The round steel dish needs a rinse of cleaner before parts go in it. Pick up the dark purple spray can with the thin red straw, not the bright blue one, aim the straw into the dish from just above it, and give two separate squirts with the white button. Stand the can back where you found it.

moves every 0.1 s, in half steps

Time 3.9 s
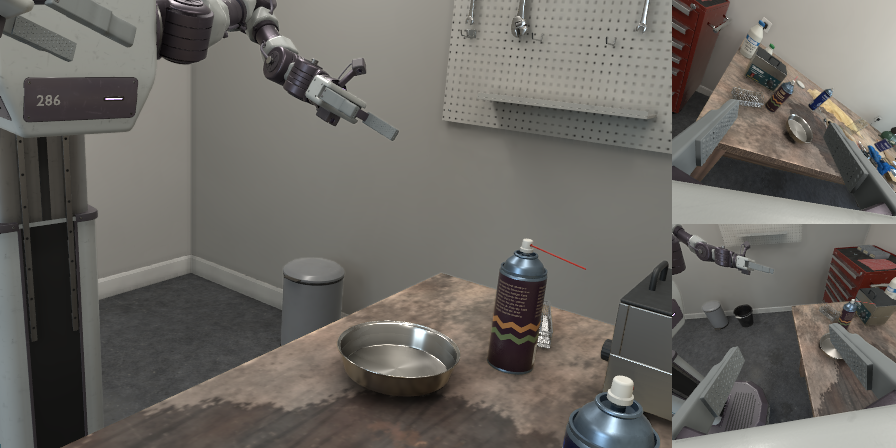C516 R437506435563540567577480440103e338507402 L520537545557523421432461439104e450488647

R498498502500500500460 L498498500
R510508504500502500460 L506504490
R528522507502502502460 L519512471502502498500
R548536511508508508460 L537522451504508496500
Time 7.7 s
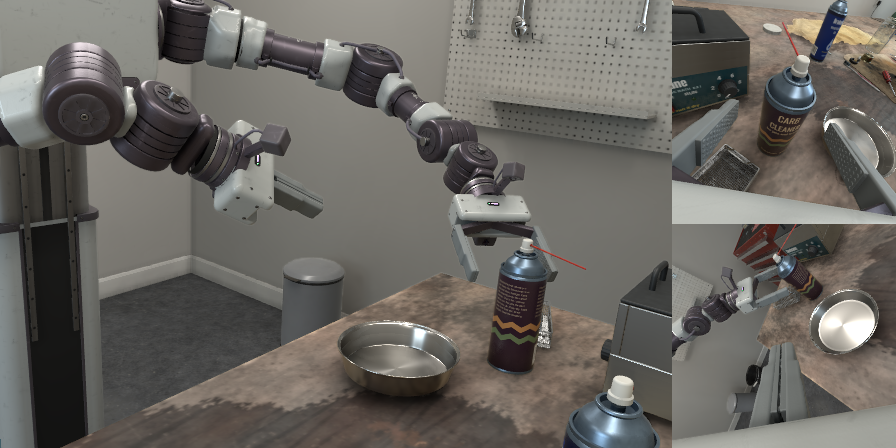C516 R502553446579546541509556418000e386535413 L566577462513544411401500485104e518517573

L506532434
L506526444500500498460
L503518460500500498460
L499512474500500500460
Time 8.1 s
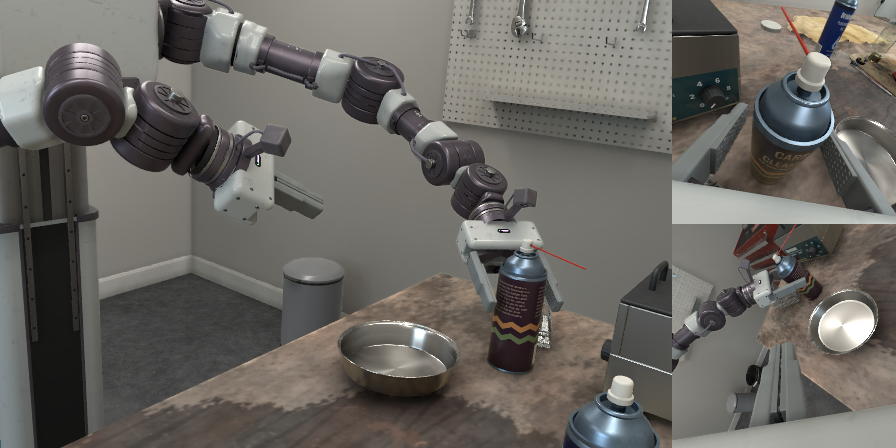C516 R502553446579546541510556418000e386535413 L568583451513544411401500485078e517523559

L498502488500498500460
L498498498500498498460
L498496500500500498460
L498498500500500500490
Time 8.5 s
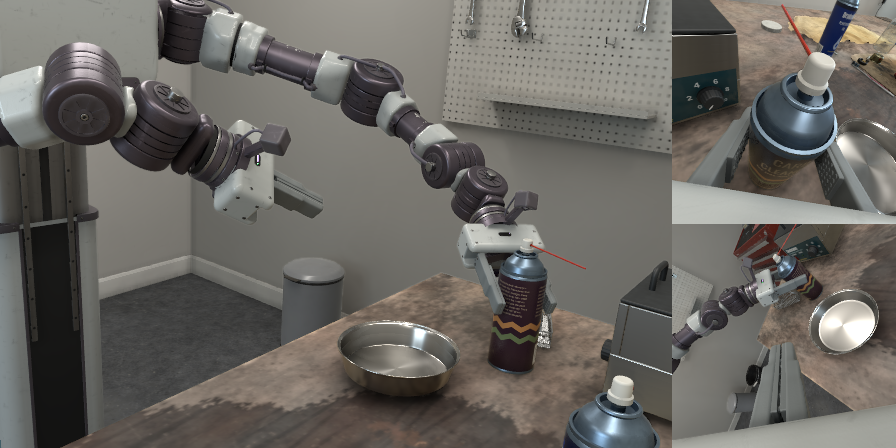C516 R502552447579546541510556418000e386535413 L568583450514544411401500485061e517524557

L496498500500500500490
R498498500 L496492500500500500490
R504502504502502500500 L494472502
R508506508502502502500 L488446504
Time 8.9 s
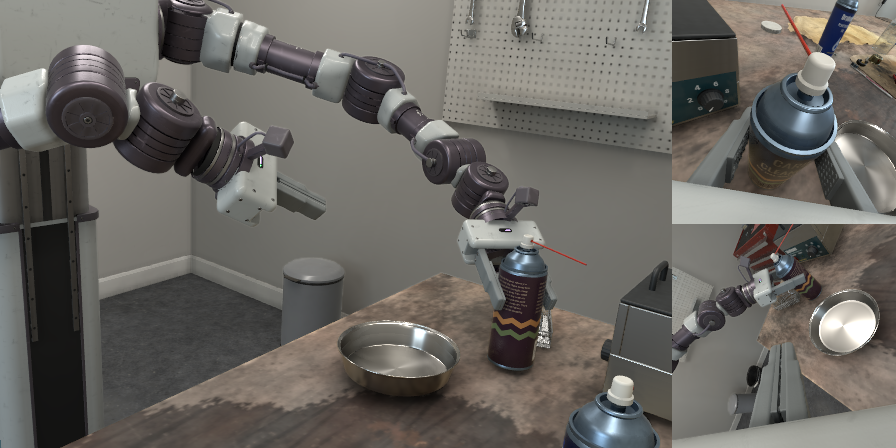C516 R503553447579546541509557418000e386535413 L568580450514544411401500484061e517522558

R512510510504504504500 L464428513
R514510510506508506500 L441430524504502502500
R514510512506510506500 L427450530516504508500
R516512512508510506500 L423474530526506511500e507444518
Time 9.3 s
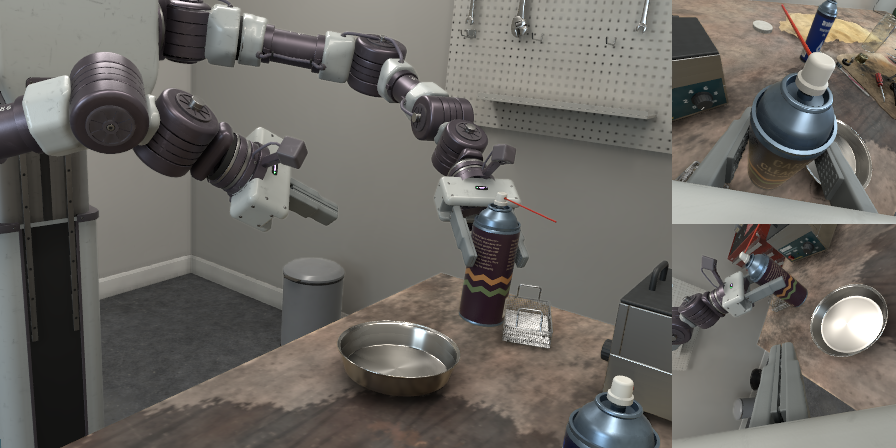C516 R507556449579548539502561421000e390536415 L556569456511552415401497486061e519512569

R520516509510510508500 L425492528532506513500
R522514511510512510500 L431502528534506515500
R522512511508512510500 L433508530535506517500
R520514515508512508500 L431510532534506515500
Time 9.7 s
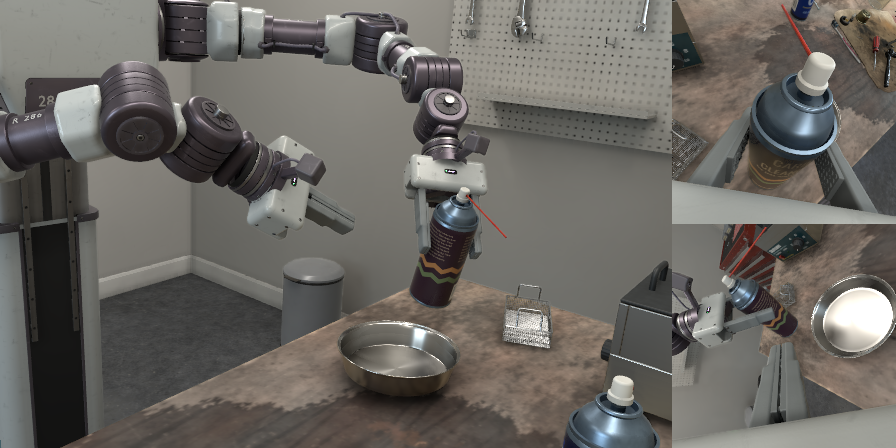C516 R512559452578551536491566426000e396537418 L542570462501572430401490488061e519502570

R518514515510512508500 L431512534534506515500
R518512515510512508500 L431514534534506515500
R520512513510512508500 L431518532534506515500
R520514515508510508500 L433522530534504515500
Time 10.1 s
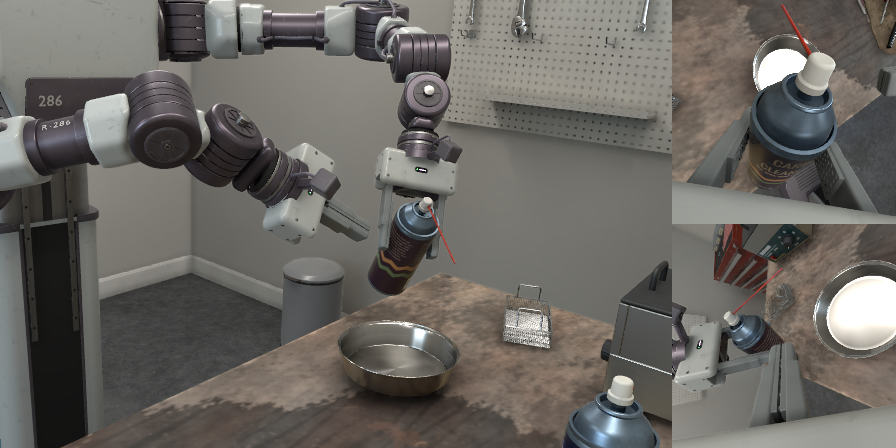C516 R517563455578553533481571432000e401538422 L528574469490586450402482489061e520497565

R523514519506508508500 L433524530535504517500
R523512519506506506500 L437528532535506517500e498486442
R523510519 L443532530530506513500e496492444
R519508519500502500500 L453534523524504509500e497502452
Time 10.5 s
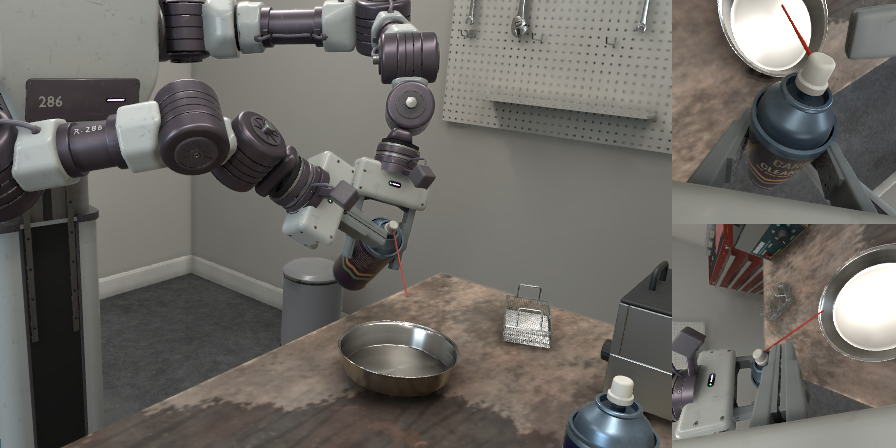C516 R523566459577555532476573436000e407538427 L516581476480594472404475487061e519494555

R517506520 L466534517516502508500
R512504516 L480528509508500504500
R504502510 L490516504
L494502502
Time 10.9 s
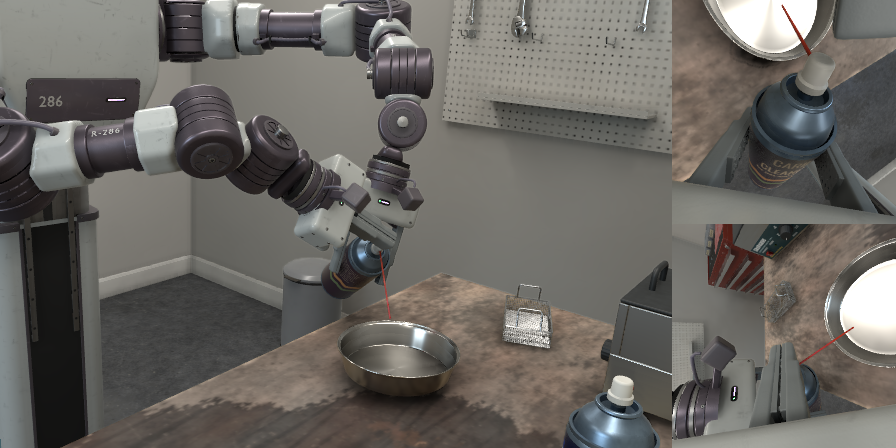C516 R526567462578555532476572435000e410539430 L512587477477595477405473486061e519496551

hold
hold
hold
hold
R494504508
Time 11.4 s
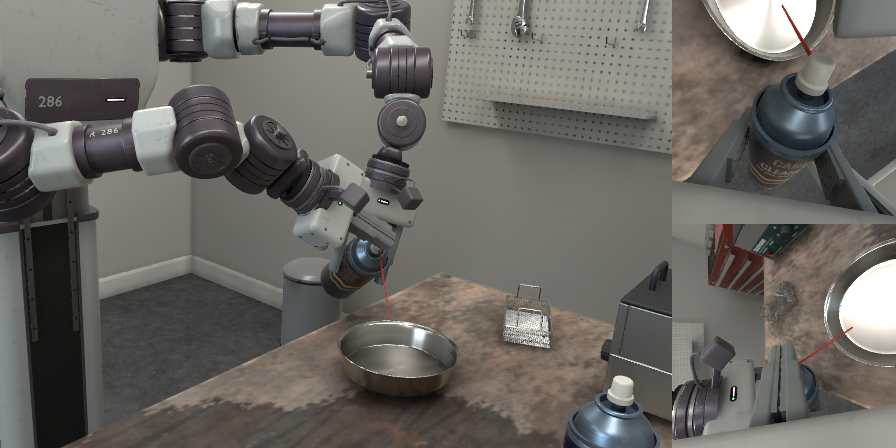C516 R526567462578555532475572435000e410539430 L512586477477595477405474486061e519496551

R492508516 L498496500
R491510518 L498492496
R490508516 L500488490
R489512520 L502484484500500500500
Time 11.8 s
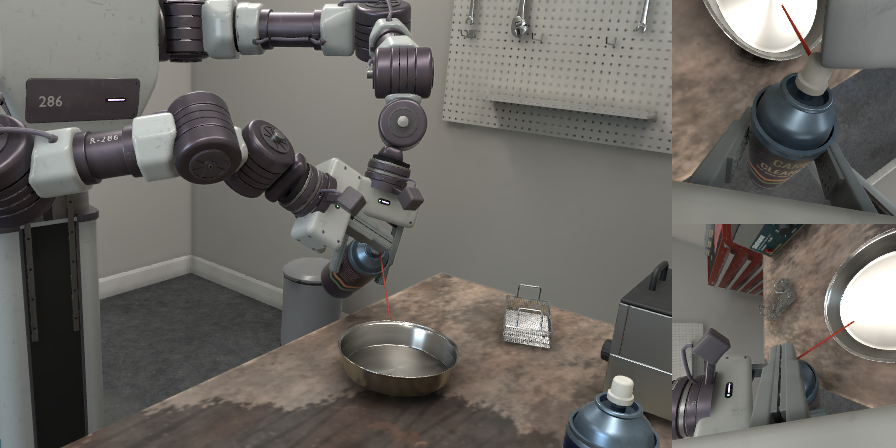C516 R525569464578554531475572436000e409541430 L512586477477595478405473486061e519496550

R487516528 L503480478
R487516530
L505478478
R487516526
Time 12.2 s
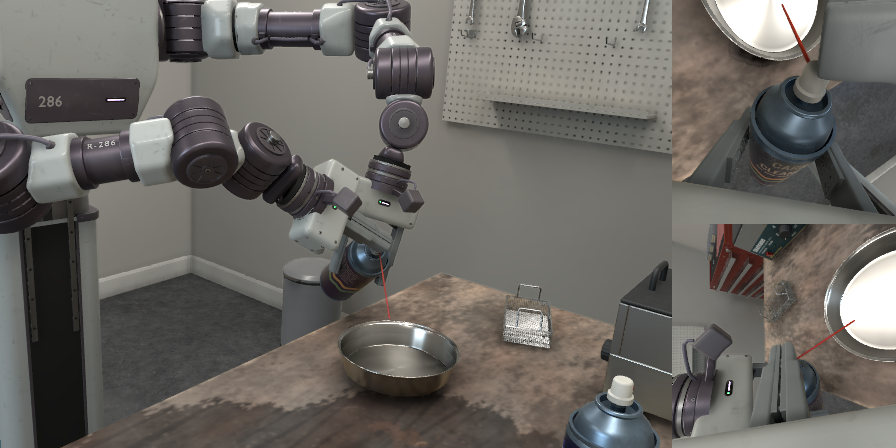C516 R525569464580553529475572436000e408542430 L512586477476595479405473486061e519496549

R487514524 L503478480
R490510516 L502482486
R494504508 L500488492
R496498500 L500490496
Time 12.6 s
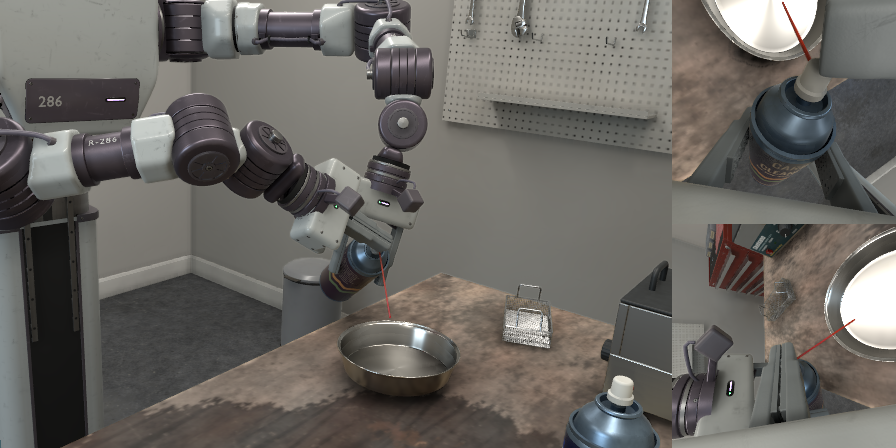C516 R525569464578554531476572436000e409541430 L512587477477595478405473486061e519496549

R500492492 L498494502
R500492490
R498494498
R492504508 L498492496
